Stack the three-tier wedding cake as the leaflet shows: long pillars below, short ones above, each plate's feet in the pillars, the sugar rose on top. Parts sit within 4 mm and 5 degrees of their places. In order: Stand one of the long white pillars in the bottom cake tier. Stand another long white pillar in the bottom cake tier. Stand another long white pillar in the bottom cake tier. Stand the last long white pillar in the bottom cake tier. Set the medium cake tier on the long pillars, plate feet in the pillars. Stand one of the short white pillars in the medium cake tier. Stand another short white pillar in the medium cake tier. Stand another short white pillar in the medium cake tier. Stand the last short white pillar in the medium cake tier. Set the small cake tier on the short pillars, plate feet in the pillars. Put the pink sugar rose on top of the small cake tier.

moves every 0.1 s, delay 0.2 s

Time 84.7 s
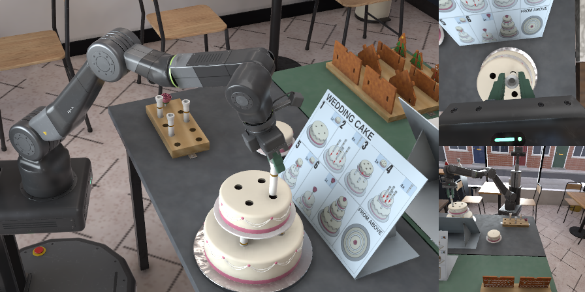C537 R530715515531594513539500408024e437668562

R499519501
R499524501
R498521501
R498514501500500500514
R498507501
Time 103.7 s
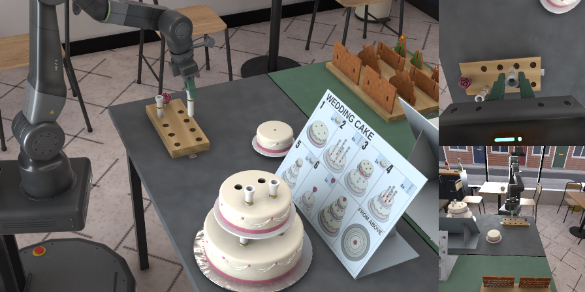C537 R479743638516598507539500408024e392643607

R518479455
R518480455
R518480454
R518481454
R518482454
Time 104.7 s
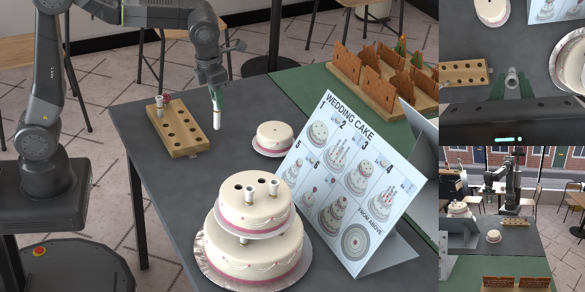C537 R499721588516599507539500408024e400644596

R519485453
R519486453
R518487453
R518487453
R518488453
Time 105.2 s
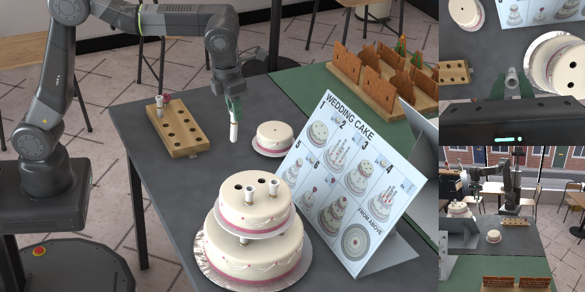C537 R510714562516599507539500408024e414649588

R518490453
R518492453
R518495455
R516500459
R510505472
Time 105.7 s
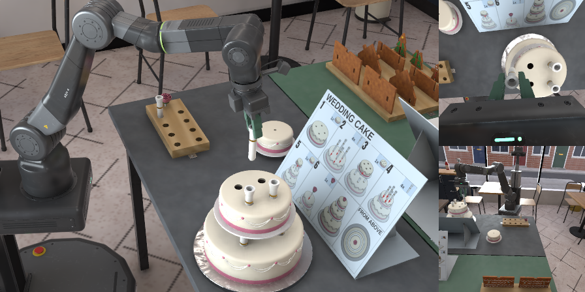C537 R521709536516599507539500408024e430659576

R505508486
R501504496
hold
hold
hold
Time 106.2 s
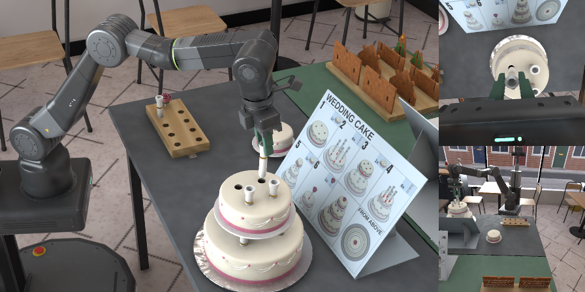C537 R524712528516599507539500408024e436664571

hold
R499499502
R498499503
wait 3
R499503501
R499507502
R499509502
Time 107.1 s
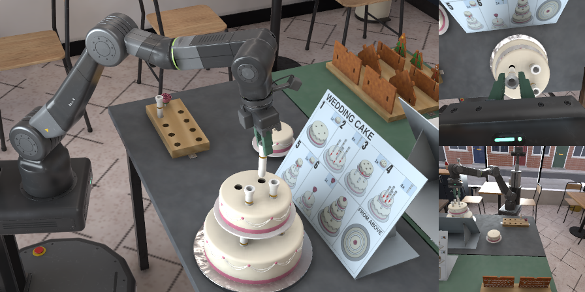C537 R524712528516599507539500408024e435664571

R499510501
R499512501
R499514501
R498520501
R498524501
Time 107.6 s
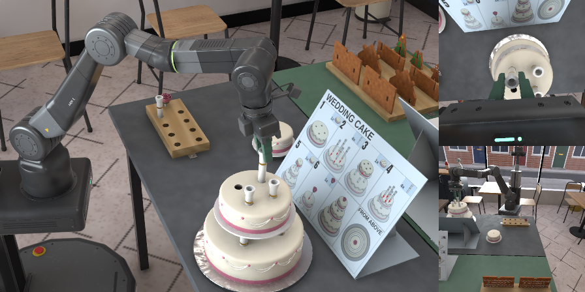C537 R524718529516599507539500408024e435663572

R499521500
R499515501500500500514
R499508501
R499503501
hold
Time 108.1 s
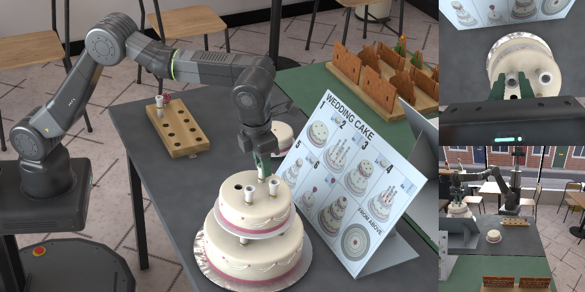C537 R524729528516599507539500408024e435664571

hold
hold
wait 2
R499492501
R498485502500500500504
R495479507
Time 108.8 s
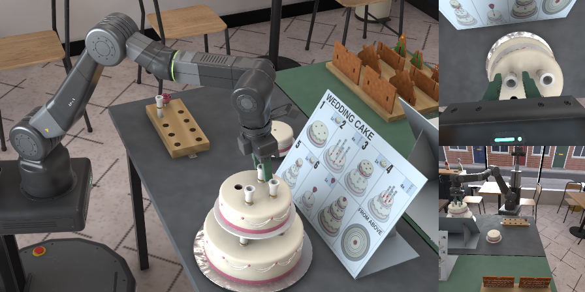C537 R524730528516599507539500408038e435664571

R492476513
R485481527
R479491540
R475497546
R473500546
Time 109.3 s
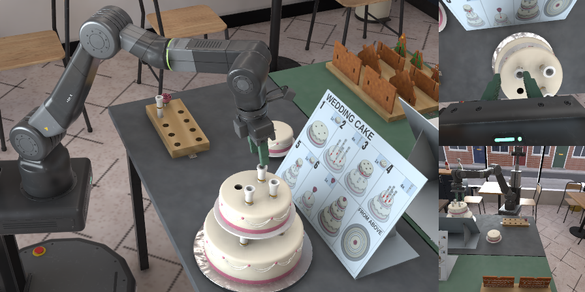C537 R521720534516599507539500408042e430659575

R473502546
R474504546
R474506546
R474506546
R474506546
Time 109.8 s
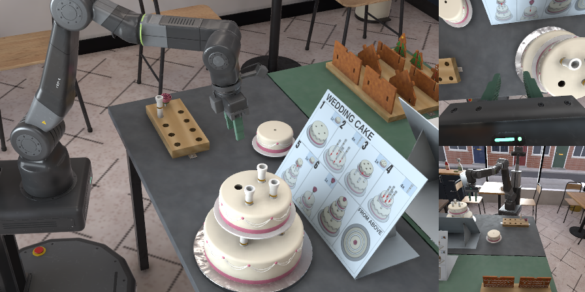C537 R506721562516599506539500408042e408646590

R474507546
R474508545
R474509545
R474510545
R474510545
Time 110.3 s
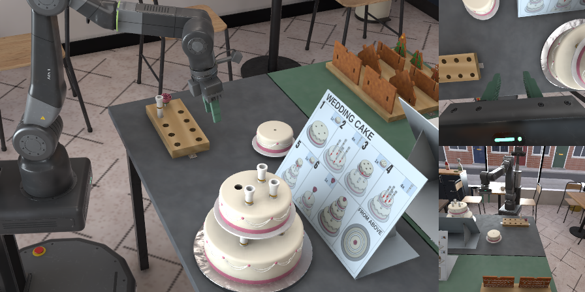C537 R491726587516599506539500408042e393642596

R475510545
R475511545
R475512545
R475512544
R475513544
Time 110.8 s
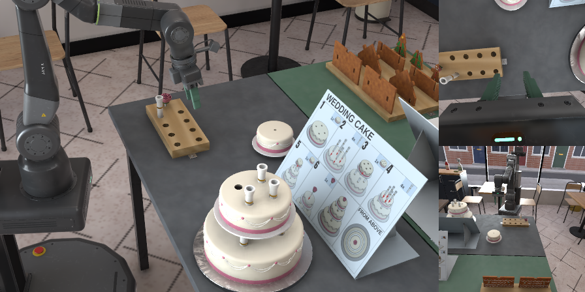C537 R478732612516599506539500408042e382640598

R475514544
R476514544
R476515544
R476517544
R476519542
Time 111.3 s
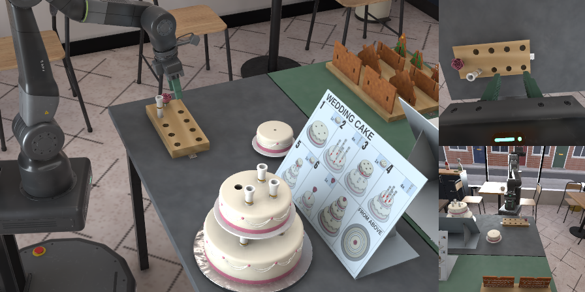C537 R464740636516599506539499408042e379640600

R478521539
R482522534
R488519523
R494514512
R498508504
